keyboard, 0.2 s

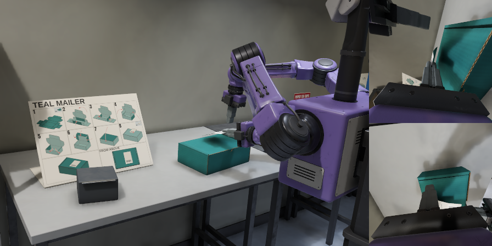R 218 388 1502, -8 99 9, 67 12 -73, 0. L 193 409 1387, -64 17 75, 12 98 -13, 0. Base. Camera 1347, 1 26 96, 100 -5 0

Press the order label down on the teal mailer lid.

R> a25 f8 s17 e1 L> d4 f17 s4 x1
